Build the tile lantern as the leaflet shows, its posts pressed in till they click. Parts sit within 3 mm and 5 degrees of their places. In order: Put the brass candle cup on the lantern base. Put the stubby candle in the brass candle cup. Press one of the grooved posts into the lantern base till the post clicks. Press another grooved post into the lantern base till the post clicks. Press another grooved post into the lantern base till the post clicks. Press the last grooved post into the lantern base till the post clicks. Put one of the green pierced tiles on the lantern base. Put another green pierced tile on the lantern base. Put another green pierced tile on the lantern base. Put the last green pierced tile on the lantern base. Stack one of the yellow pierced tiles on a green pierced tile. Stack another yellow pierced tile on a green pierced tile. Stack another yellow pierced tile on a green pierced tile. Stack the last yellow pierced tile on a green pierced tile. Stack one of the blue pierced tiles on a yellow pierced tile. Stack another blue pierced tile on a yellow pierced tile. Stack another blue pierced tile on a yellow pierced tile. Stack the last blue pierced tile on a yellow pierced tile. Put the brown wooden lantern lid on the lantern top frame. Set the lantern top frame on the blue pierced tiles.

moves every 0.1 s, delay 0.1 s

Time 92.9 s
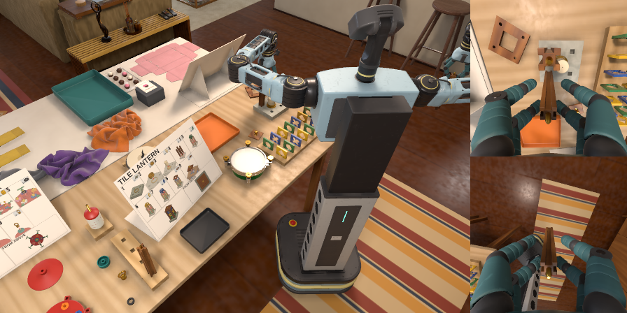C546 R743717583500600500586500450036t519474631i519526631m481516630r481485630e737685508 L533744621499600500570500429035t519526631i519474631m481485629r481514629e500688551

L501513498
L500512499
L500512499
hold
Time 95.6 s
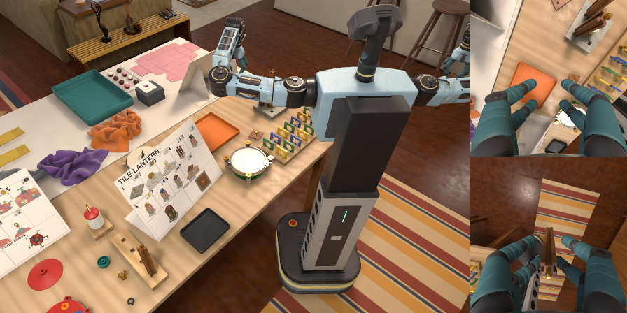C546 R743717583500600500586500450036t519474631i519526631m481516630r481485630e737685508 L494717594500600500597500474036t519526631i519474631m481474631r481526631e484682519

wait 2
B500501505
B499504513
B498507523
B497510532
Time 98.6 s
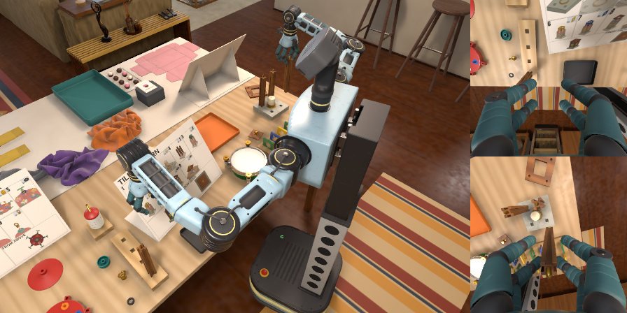C546 R557717618500600500585500552036t519474631i519526631m481516630r481485630e621685577 L429717404500600500569500573036t519526631i519474631m481474631r481526631e491683358

hold
hold
hold
hold
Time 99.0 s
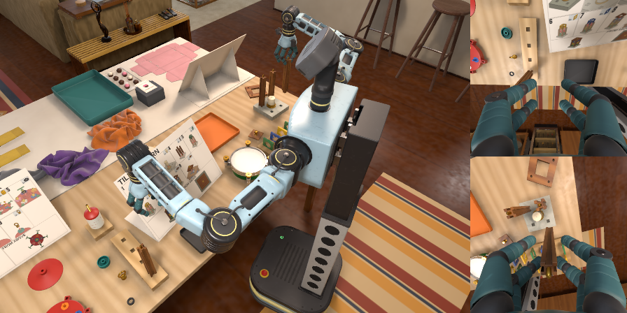C546 R556717618500600500585500552036t519474631i519526631m481516630r481485630e620685577 L429717404500600500568500573036t519526631i519474631m481474631r481526631e491683358

R494502493500498500500
R486505488500495500500 L502501499
R472509481500491500500
R463514476500488500500
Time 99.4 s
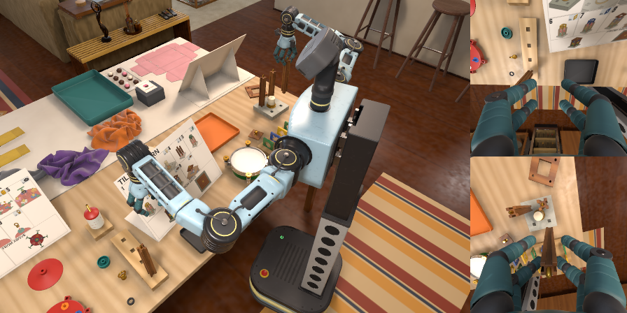C546 R554718617500600500584500554036t519474631i519526631m481516630r481485630e620685577 L429717404500600500568500573036t519526631i519474631m481474631r481526631e491683358

R463524475500487501500
R470532478500487501500
R482536485500490501500
R492534492500493501500
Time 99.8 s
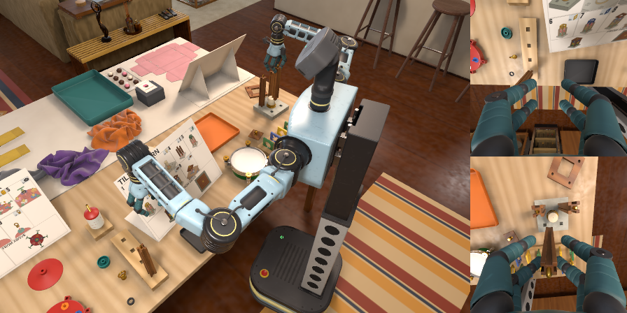C546 R542725609501600500575499566036t519474631i519526631m481516630r481485630e615684579 L429717404500600500568500573036t519526631i519474631m481474631r481526631e491683358

R499527497
R502519499
R502512499
R501509499
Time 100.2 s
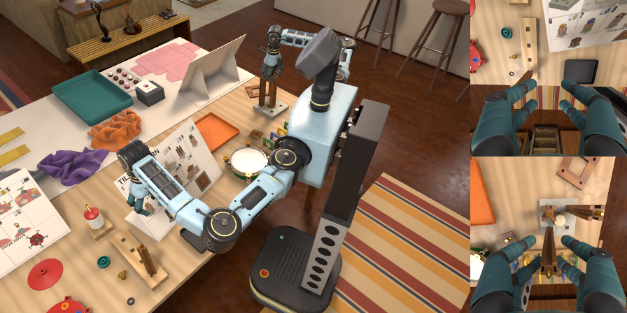C546 R540735607500600500571500570036t519474631i519526631m481516630r481485630e614684579 L429717404500600500568500573036t519526631i519474631m481474631r481526631e491683358

R501507499
R502505499
R502503499
hold
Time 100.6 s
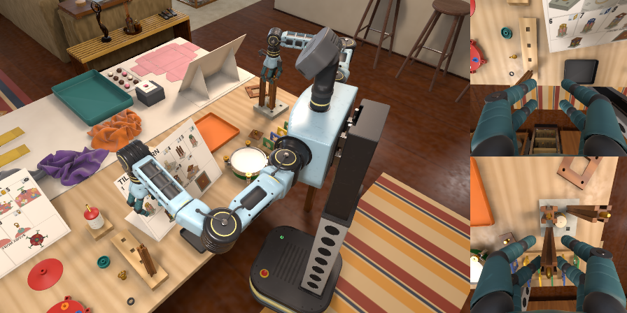C546 R539737607500600500571500570036t519474631i519526631m481516630r481485630e615685579 L429717404500600500568500573036t519526631i519474631m481474631r481526631e491683358

hold
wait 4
R503501500
hold
hold
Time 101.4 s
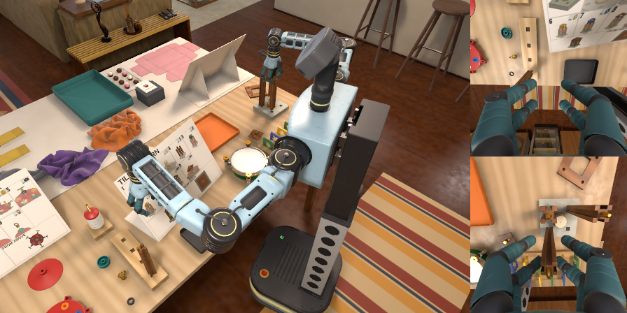C546 R540737607500600500571500570036t519474631i519526631m481516630r481485630e615685579 L429717404500600500568500573036t519526631i519474631m481474631r481526631e491683358

hold
hold
R501504498
R501508497499499500500
R501511497
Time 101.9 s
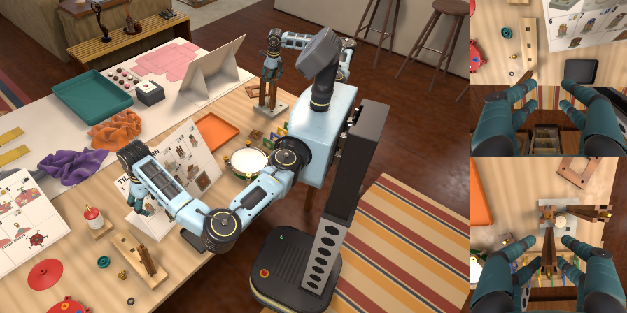C546 R540738607500600500571500570036t519474631i519526631m481516630r481485630e615685579 L429717404500600500568500573036t519526631i519474631m481474631r481526631e491683358

R501509498
R501506499
hold
hold
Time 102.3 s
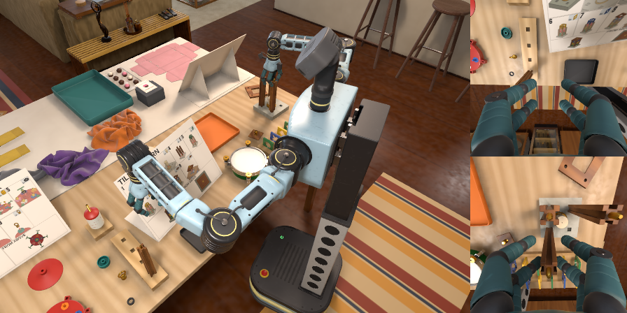C546 R540741607500600499571500571036t519474631i519526631m481516630r481485630e615685579 L429717404500600500568500573036t519526631i519474631m481474631r481526631e491683358

hold
R502504499
R502507499501500500500
R502509500
R502507500
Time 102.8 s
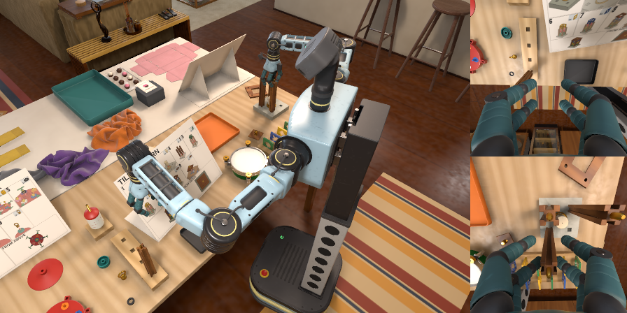C546 R540742607500600500571500571036t519474631i519526631m481516630r481485630e615685579 L429717404500600500568500573036t519526631i519474631m481474631r481526631e491683358

R502506500
R502506499
R502508499
R502509499
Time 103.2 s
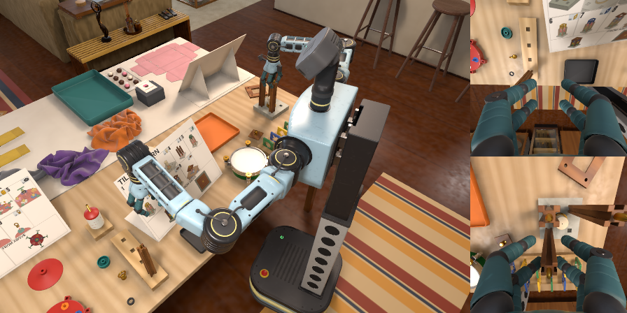C546 R540744607500600500571500571036t519474631i519526631m481516630r481485630e615685579 L429717403500600500568500573036t519526631i519474631m481474631r481526631e491682358

R502510500
R502512500
R502513501
R502512500
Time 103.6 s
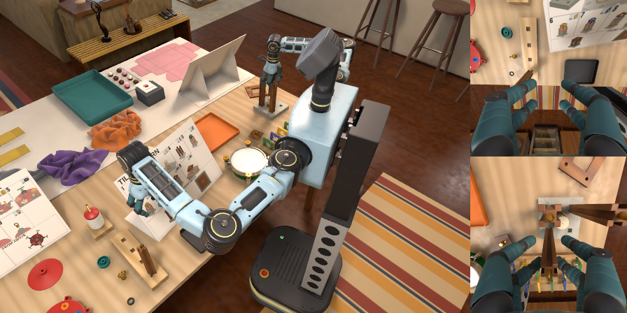C546 R540745607500600500571500571036t519474631i519526631m481515629r481486629e614685579 L429717403500600500568500573036t519526631i519474631m481474631r481526631e491682358

hold
R502511501
hold
hold
R502508501m500488496r500511496 L499503496
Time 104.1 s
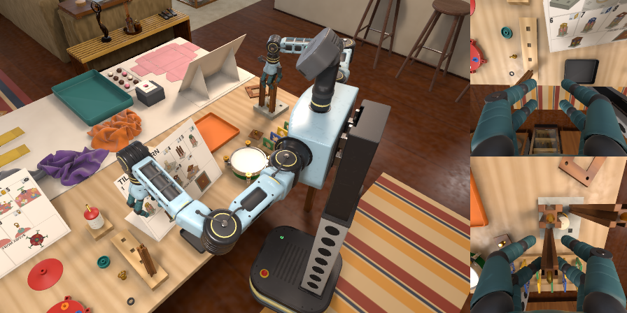C546 R540745607501600500571500571036t519474631i519526631m481515629r481487628e614685580 L429717403500600500568500573036t519526631i519474631m481474631r481526631e491683358

R502506501m500496499r500504499 L495506489
R502505500t500499500i500501500m500501500r500499500 L489512477
R502502500m500502500r500498500 L485516468500501500500
R502494500t500499500m500501500 L484519462
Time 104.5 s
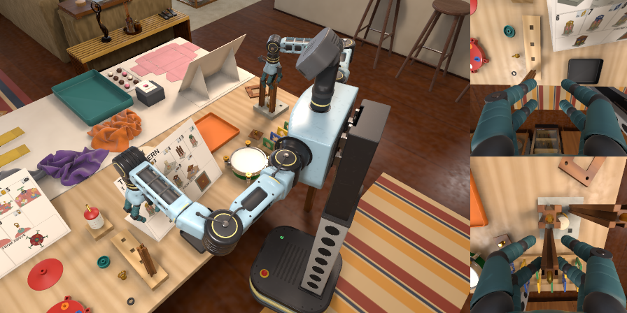C546 R540745607501600500571500571037t519474631i519526631m481517629r481485628e614685580 L426720398500600500568500573036t519526631i519474631m481474631r481526631e492683357

R502482499t500501500 L484519461
R501465498t500501500 L487518466500501501500
R500455493r500502499 L490517473
R495460475r500503499 L495514483
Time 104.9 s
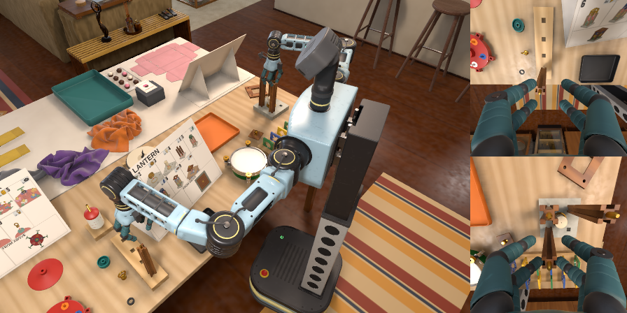C546 R540738607500600501571500571037t519474631i519527631m481518629r481483629e615685579 L421726386501600500569499572036t519526631i519474631m481474631r481526631e493684356

R490475455i500499500m500505501r500494501 L498512492
R485493440m500506502r500492502 L500510497
R484506435m500507502r500491503 L501509499
R485517439r500494502 L502507500
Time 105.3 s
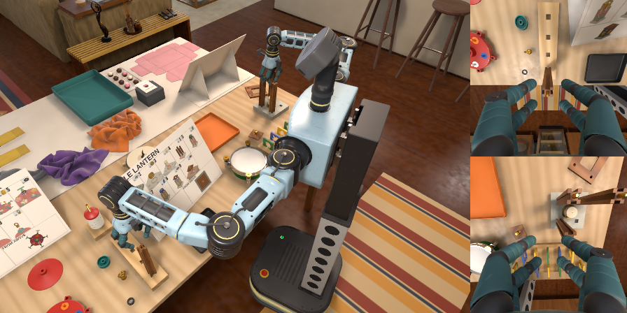C546 R536730592500600501571499571036t519474631i519527631m481522630r481480629e615684579 L419730383500600500570500572036t519526631i519474631m481474631r481526631e494684355

R487523446m500503501r500496501 L502505500
R491524457 L502503500
R493521466e478498507 Le489502509
R496515476m500501500
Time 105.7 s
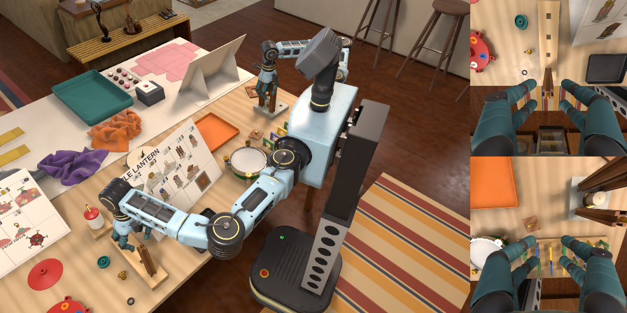C546 R531737574501600501571499571036t519474631i519526631m481525631r481475631e611684581 L419732383500600500570500572036t519526631i519474631m481474631r481526631e494684355

R498510484
hold
hold
R502502499
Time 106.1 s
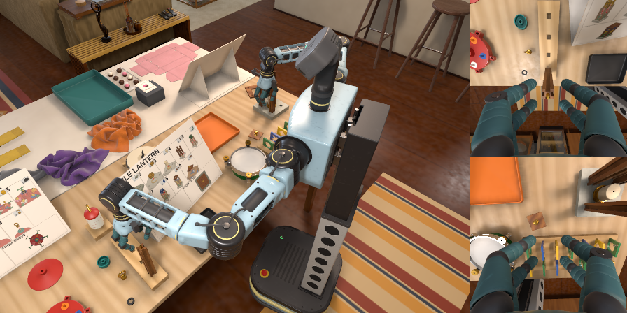C546 R530740569500600501571499571036t519474631i519526631m481526631r481475631e608684581 L419732383500600500570500572036t519526631i519474631m481474631r481526631e494684355

hold
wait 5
R502501501 L502501499
hold
hold
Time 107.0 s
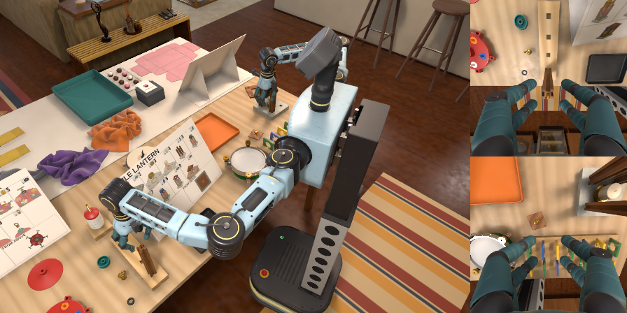C546 R530740569500600500571499571036t519474631i519526631m481526631r481475631e608684581 L419732383500600500570500572036t519526631i519474631m481474631r481526631e494684355

hold
L502508499500499500500
L502516499500498500500
L502524499
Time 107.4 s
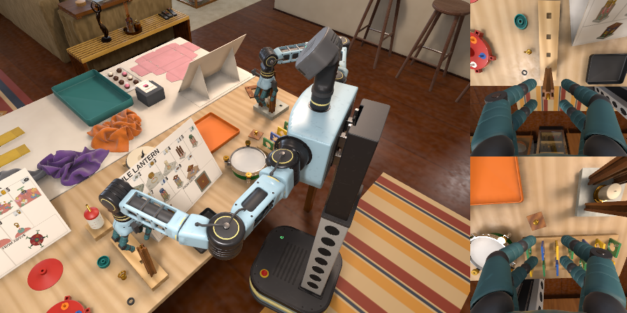C546 R530740569500600500571499571036t519474631i519526631m481526631r481475631e608684581 L419733382500600500569500572036t519526631i519474631m481474631r481526631e494684355

L502527499
L502525499
L502520499
L502512499
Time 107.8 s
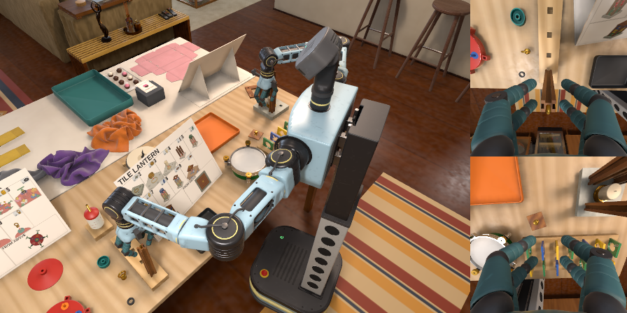C546 R530740569500600500571499571036t519474631i519526631m481526631r481475631e608684581 L419742382500600500568500573036t519526631i519474631m481474631r481526631e494685355

hold
hold
hold
Lm500508500r500493500
L502500500m500515498r500486498
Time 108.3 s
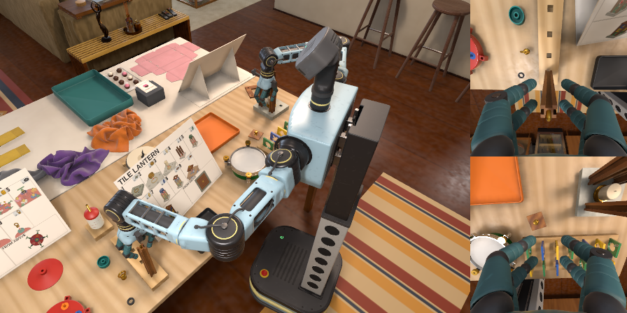C546 R530740569500600500571499571036t519474631i519526631m481526631r481475631e608684581 L419744382500600500568500573036t519526631i519474631m481474631r481526631e494686355

Lm500518495r500482495
Lm500518494r500482494
Lm500517493r500483493
Lm500517493r500483493
hold
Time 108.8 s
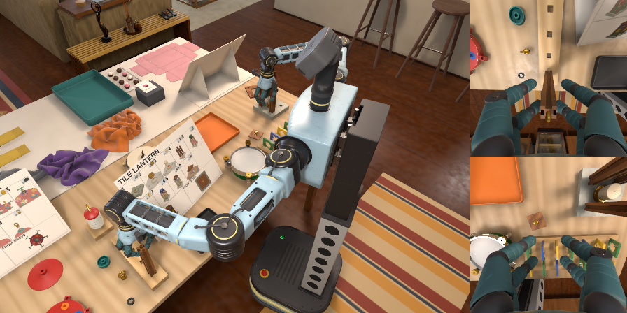C546 R530740569500600500571499571036t519474631i519526631m481526631r481475631e608684581 L419744382500600500568500573036t519526631i519474631m481485630r481516630e494686355

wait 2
R502494500 L502495500
R502486500 L502490500
R502475500 L502483500
R502468500499500501500 L504479502500498500500
R502467500 L513473512500493500500
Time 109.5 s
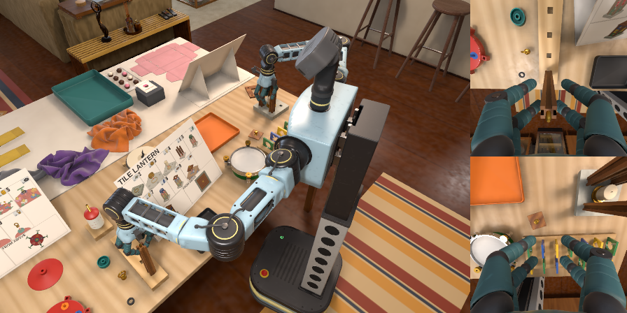C546 R530736569500600501571500571036t519474631i519526631m481526631r481475631e609683581 L419741382500600500568500573036t519526631i519474631m481485630r481516630e494685355

R502471500 L524470526500487500500
R502479500 L537474542500480500500
R502487500 L547482554500474500500
R502494500 L553489560500471499500
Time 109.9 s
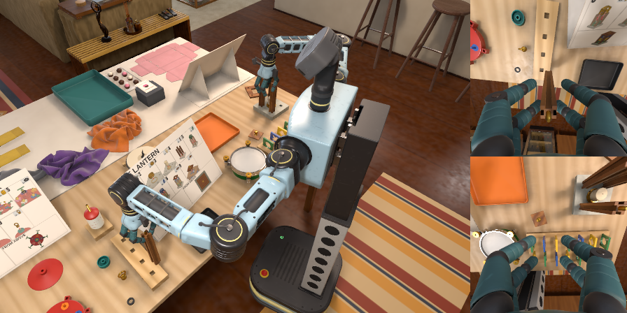C546 R530725569499600500571501571036t519474631i519526631m481526631r481475631e608682581 L425731390499600500558500581036t519526631i519474631m481485630r481516630e497684353

L555492562500470499500
L554494560501470499500
L550495556501472499500
Re489499502 L543496548501476499500e476501519
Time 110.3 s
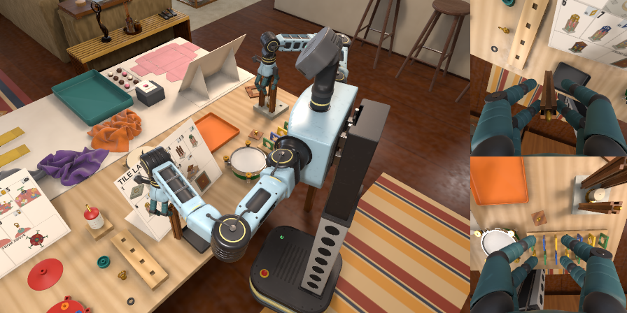C546 R530724569500600500571501571036t519474631i519526631m481526631r481475631e608682582 L442728411499600499527501596036t519526631i519474631m481485630r481516630e497684353

L535497538501481499500
L525498527501487499500
L517499518501491499500
L510500509
